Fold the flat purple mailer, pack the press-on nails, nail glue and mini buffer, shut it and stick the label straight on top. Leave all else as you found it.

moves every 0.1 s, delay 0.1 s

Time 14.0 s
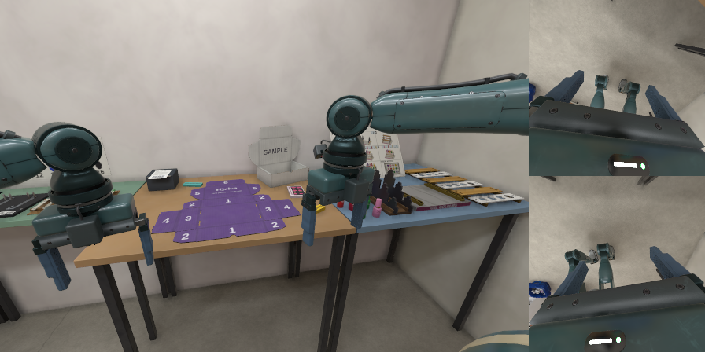C520 R534561334499600500590501544110e599502296 L434570318499600500590501543110e393525257 E475521

hold
R500499500 L500499500
R500495500e500495500 L500495500e500495500
R500489500e500489500 L500489500e500489500
R500484500e500483500 L500484500e500483500
R500480500e500480500 L500480500e500480500
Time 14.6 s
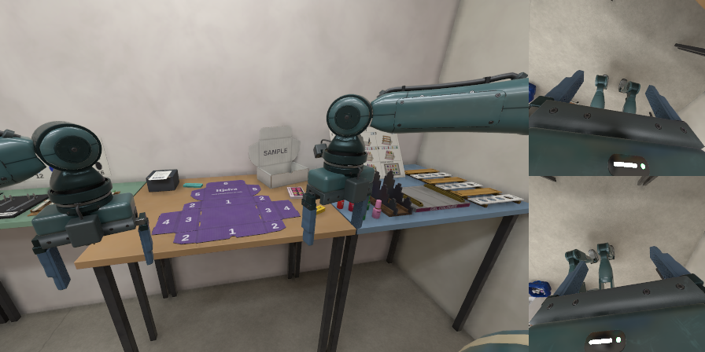C520 R534561334499600500590501544110e599502296 L434569318499600500590501543110e393525257 E475521

R500476500e500478500 L500476500e500478500
R500472500e499476499 L500472500e501476500
R500475500e499477499 L500474500e501477500
R500478500e500479500 L500478500e500478500
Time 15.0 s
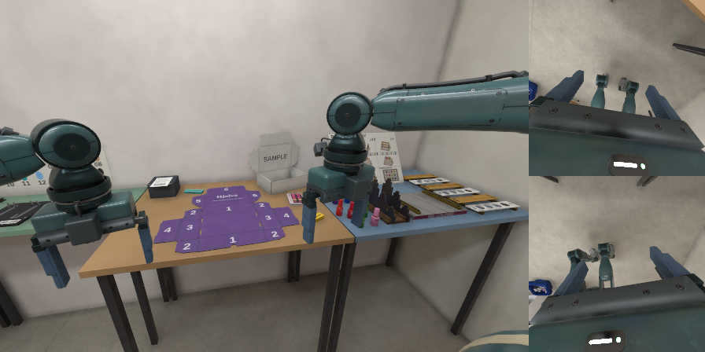C520 R534560334499600500590501544110e599502296 L434568318499600500590500543110e393525257 E475521

R500479500e500479500 L500480500e500479500
R500480500e500479500 L500481500e500479500
R500480500e500479500 L500479500e500479500
R500480500e500479500 L500479500e500479500
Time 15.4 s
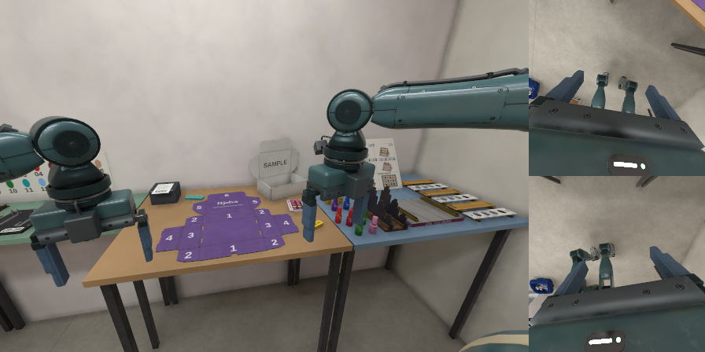C520 R534559334499600500590501544110e599501296 L434568318499600500590501543110e393525257 E475521

R500480500e500479500 L500480500e500480500
R500479500e500480500 L500480500e500480500
R500479500e500480500 L500480500e500480500
R500480500e500480500 L500480500e500480500
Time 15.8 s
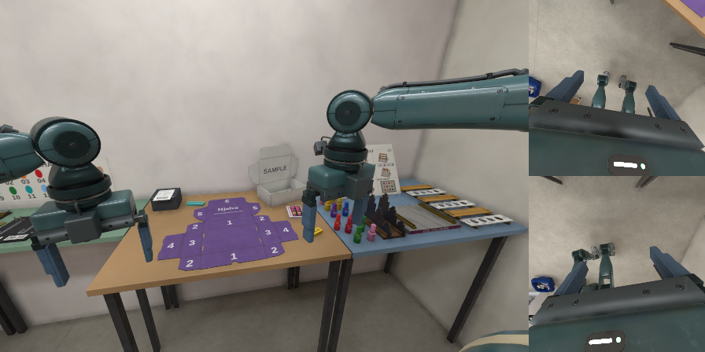C520 R534559334499600500590501544110e599501296 L434568318499600500590501543110e393525257 E475521

R500482500e500480500 L500482500e500481500
R500481500e500480500 L500480500e500480500
R500479500e500480500 L500479500e500479500
R500479500e500480500 L500479500e500479500
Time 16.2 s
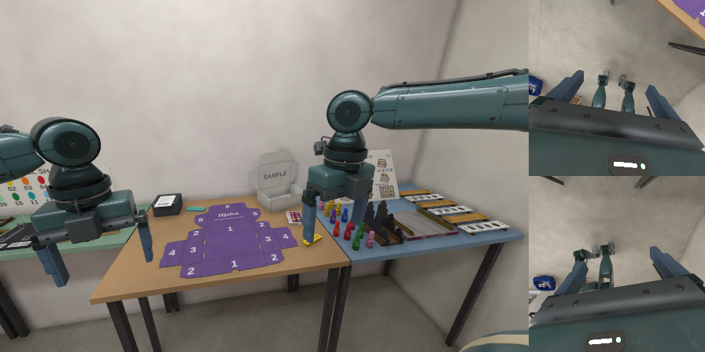C520 R534559334499600500590501544110e599501296 L434568318499600500590501543110e393525257 E475521

R500480500e500480500 L500480500e500480500
R500482500e500480501 L500482500e499481500
R500480500e500479500 L500480500e500479500
R500480500e500480500 L500480500e500480500
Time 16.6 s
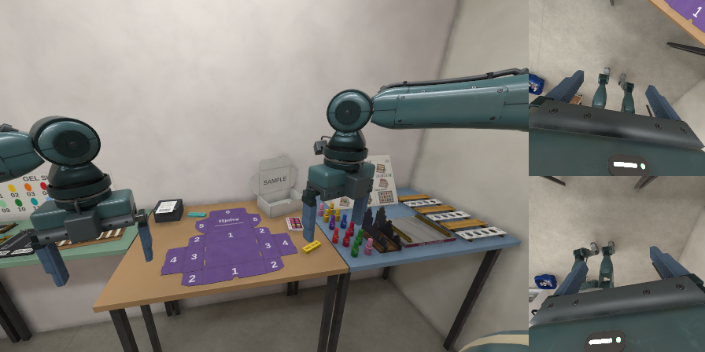C520 R534559334499600500590501544110e599500296 L434568318499600500590501543110e393524257 E475521

R500480500e500480500 L500480500e500480500
R500483500e501480501 L500483500e499481500
R500488500e501483502 L500487500e499484500
R500493500e501490501 L500493500e499491500
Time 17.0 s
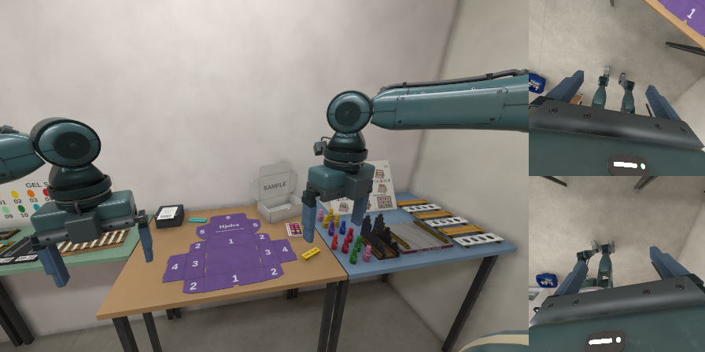C520 R534560334499600500590501544110e599502296 L434569318499600500590501543110e393525257 E475521

hold
hold
hold
hold
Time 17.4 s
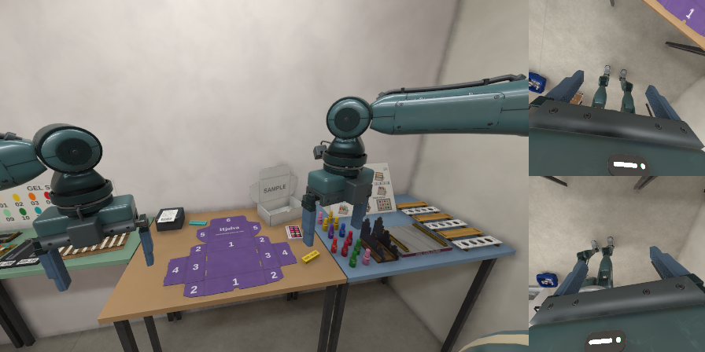C520 R534562334499600500590501544110e599502296 L434570318499600500590501543110e393526257 E475521

hold
B502500499
B509498497
B519496493
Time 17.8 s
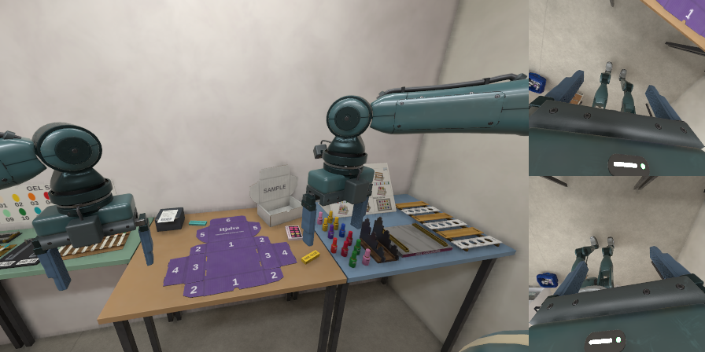C520 R534561334499600500590501544110e599502297 L434570318499600500590501543110e393526257 E475521

B530493489
B540491485
B550489482
B557487480
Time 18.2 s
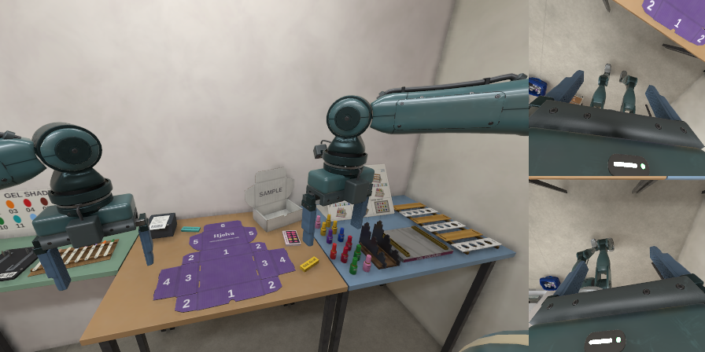C520 R534561334499600500590500544110e599502297 L434570318499600500590500543110e393526257 E475521

B562485478
B565484476
B567484475
B568485475
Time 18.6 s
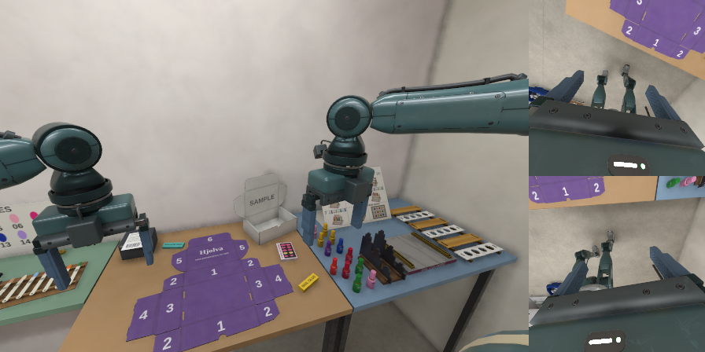C520 R534561334499600500590501544110e599502296 L434570318499600500590501543110e393526257 E475521

B566485476
B563486477
B557487479
B550488482
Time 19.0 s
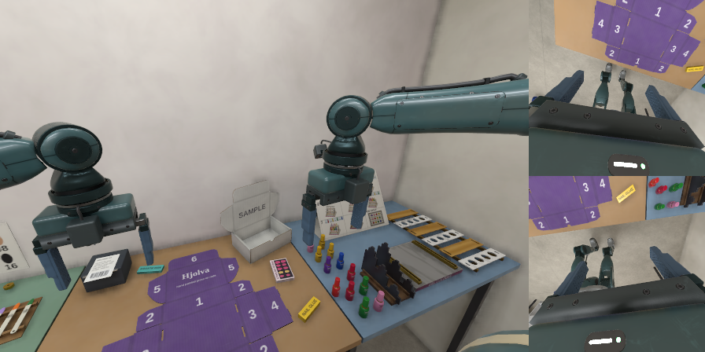C520 R534561334499600500590501544110e600502294 L434570318499600500590501543110e394526253 E475521

B542490485
B533492488
B523495492
B512498496
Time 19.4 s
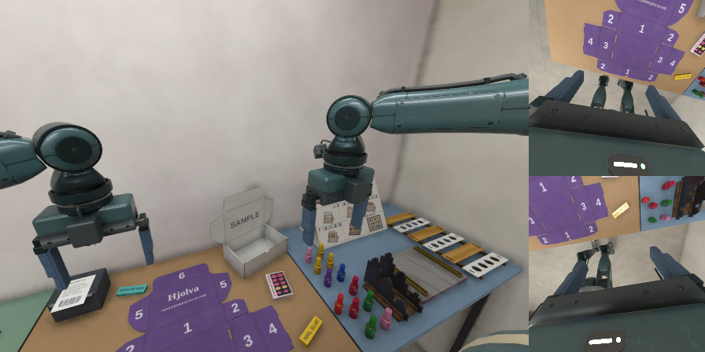C520 R534561334499600500590501544110e600502295 L434570318499600500590501543110e393526255 E475521

hold
hold
hold
hold
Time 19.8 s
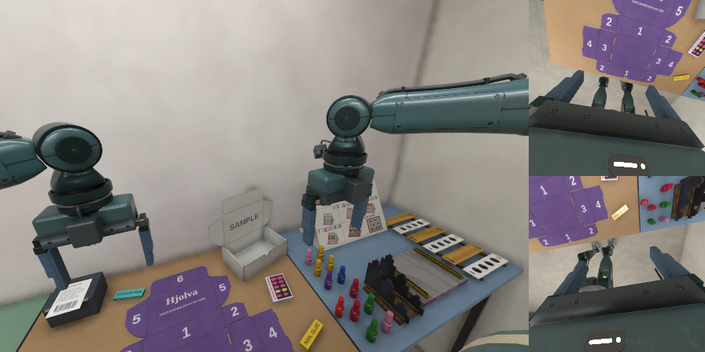C520 R534561334499600500590501544110e599502297 L434570318499600500590501543110e393526258 E475521

hold
hold
hold
E503502
E521516
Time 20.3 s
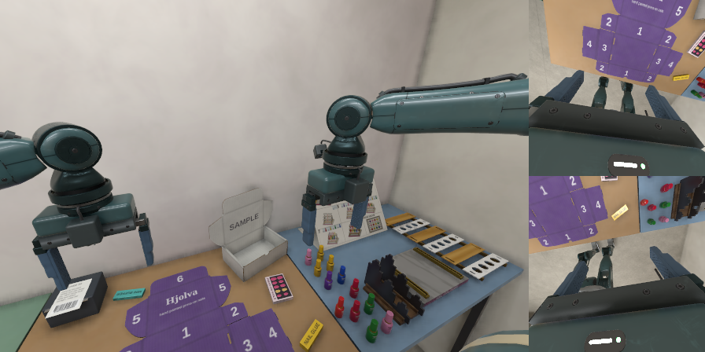C520 R534561334499600500590501544110e599502296 L434570318499600500590501543110e393526257 E475521

E550538
E578560
E591570
E581563
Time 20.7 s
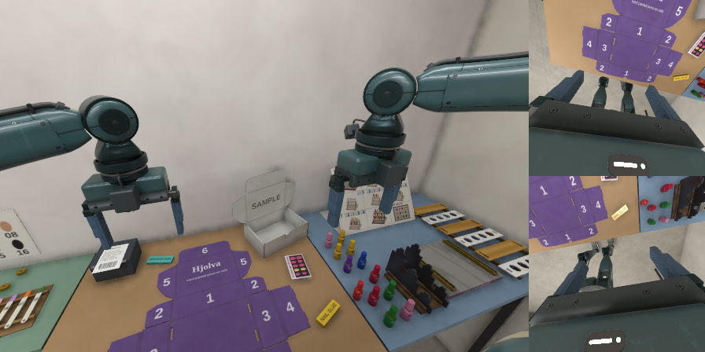C527 R550558328499600500596501529110e609499281 L449567328499600500596501529110e399523274 E483527

E553541
hold
hold
hold
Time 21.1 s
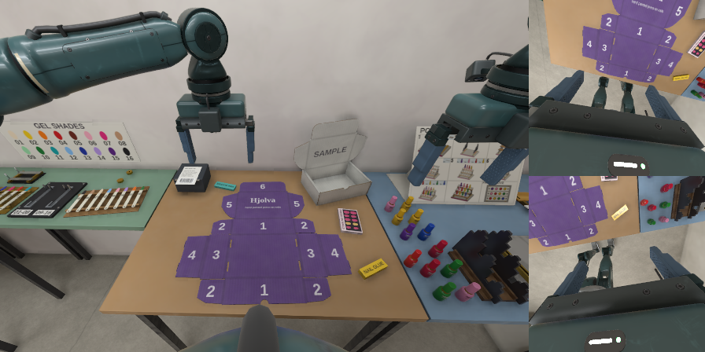C539 R576554313499600500600501502110e619495251 L479562340499600500600501501110e416518302 E499540

hold
hold
hold
R516499504504498495490 L495513510505502500460
R534498509509496489500 L490527521510504500460
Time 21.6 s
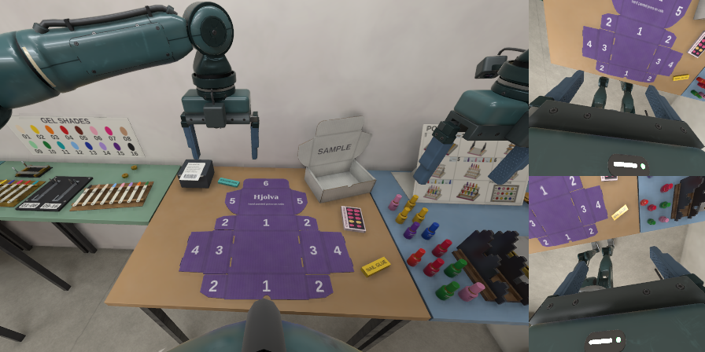C540 R577554312500600501600500501110e620495250 L480562341500600501600500500110e416518303 E500540

R553496513514493483500 L485542533516508501460
R565494515516491478500 L483551541522511501460
R572491513516489475500 L484554546529517502460e479526495
R571488511515488474500 L489550545533522504460e479525493
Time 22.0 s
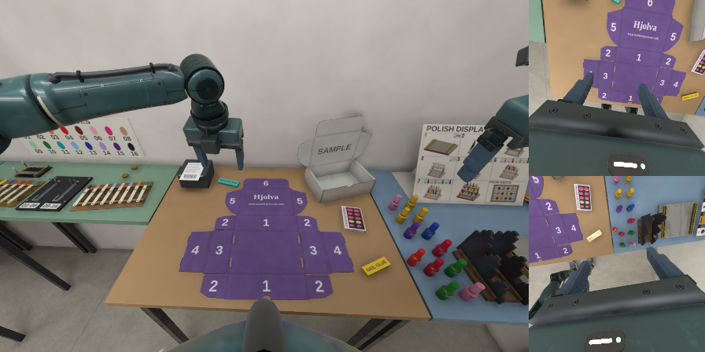C540 R600552318524595522596473509100e625500242 L473581355500596527599504488074e411526302 E500540

R560487506511488477500e519542479 L499535533531524504460e484520494
R549489503508490480500e516544485 L507521521526523504460
R542490503506491482500e509528482 L511512516523521503460
R543490504505488479500e497497470 L516508511523522503460
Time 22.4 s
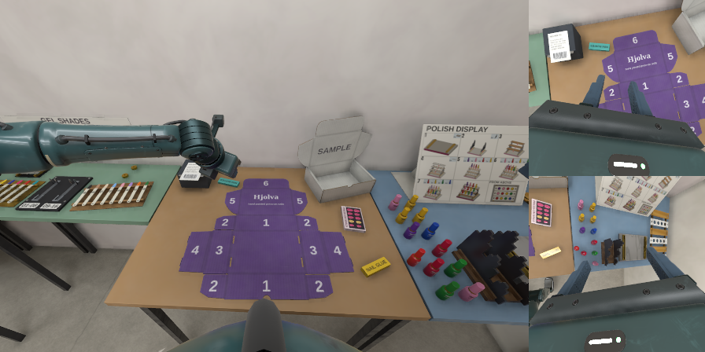C540 R624547320546579542581444517100e633517233 L473594368510578562590520461038e404534300 E500540

R548489503505484474500e487476458 L523504505525526504466
R550490502504481471500e484476456 L530500498527529505500
R543494508502476466500e487486466 L539496488529533506500
R533498517500471462500e491493478 L548494477531537507500
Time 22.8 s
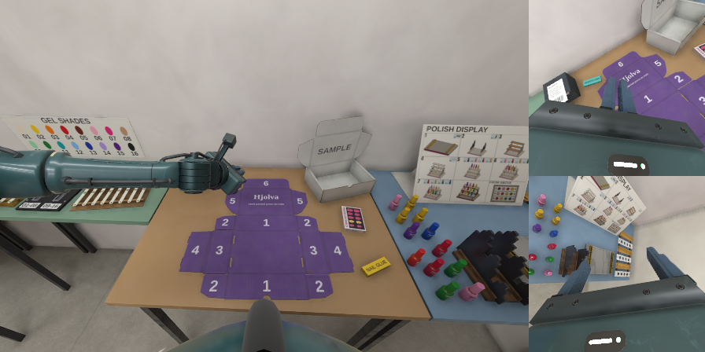C540 R644543323559555559549418528100e630513219 L484595369533554578568544441002e401542299 E500540

R513504526498467460500e498503490 L553493464531540507500
R494508532497466459500 L553493454530540507500
R474512538496465459500 L549495446529539508500
R461515542496466460500 L544499441528538508500
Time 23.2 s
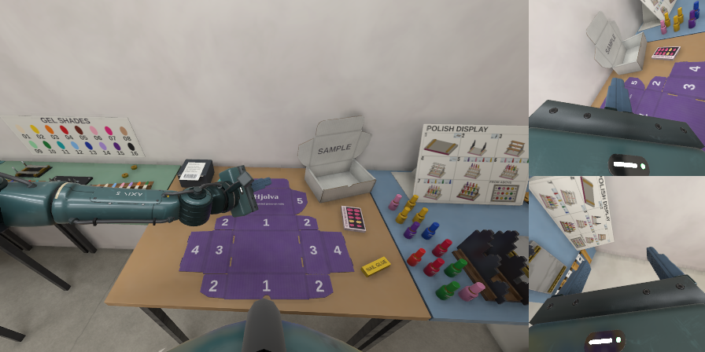C540 R647544334548525584480410538100e629514214 L506593353571528565526576440000e400552296 E500540

R450517541497467461500 L538503438526537508500
R442519539498467462500 L533509435525537508500
R437521534499468463500 L526514433524537509500
R436523530499469465500 L519520432524537511500
